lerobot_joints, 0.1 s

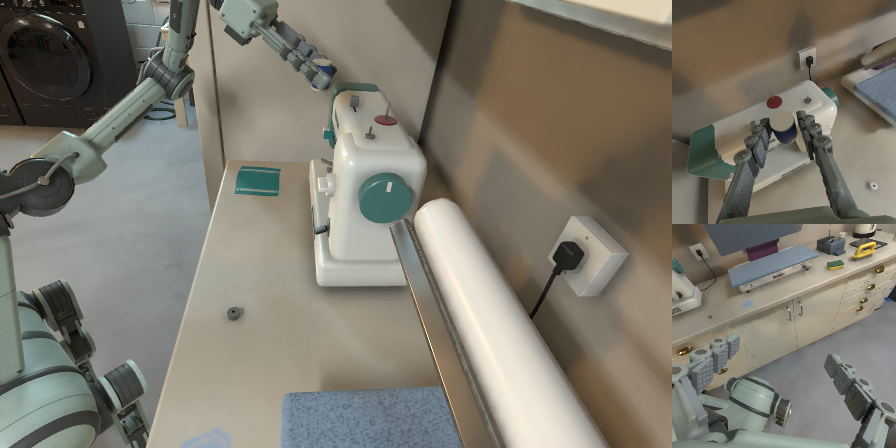R joints 43 89 47 132 -49 100 59, 260 -265 276, 74 38 -56, 23 -92 -32, 116. L joints 38 114 12 101 -91 87 34, 420 561 357, 74 40 -54, 48 -88 0, 39. Torso joints 276. Camera 822 91 525, -47 65 -60, 77 64 9
{"right_j1.pos": 42.7, "right_j2.pos": 88.9, "right_j3.pos": 47.4, "right_j4.pos": 131.6, "right_j5.pos": -49.0, "right_j6.pos": 100.4, "right_j7.pos": 59.2, "right_grip.pos": 100, "left_j1.pos": 37.9, "left_j2.pos": 113.7, "left_j3.pos": 11.6, "left_j4.pos": 101.3, "left_j5.pos": -91.2, "left_j6.pos": 87.3, "left_j7.pos": 34.2, "left_grip.pos": 34, "t1.pos": 276.3}

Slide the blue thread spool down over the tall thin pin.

{"right_j1.pos": 42.8, "right_j2.pos": 88.8, "right_j3.pos": 47.4, "right_j4.pos": 131.6, "right_j5.pos": -48.9, "right_j6.pos": 100.5, "right_j7.pos": 59.3, "right_grip.pos": 100, "left_j1.pos": 34.9, "left_j2.pos": 114.7, "left_j3.pos": 11.3, "left_j4.pos": 99.0, "left_j5.pos": -93.6, "left_j6.pos": 85.1, "left_j7.pos": 34.9, "left_grip.pos": 21, "t1.pos": 276.3}
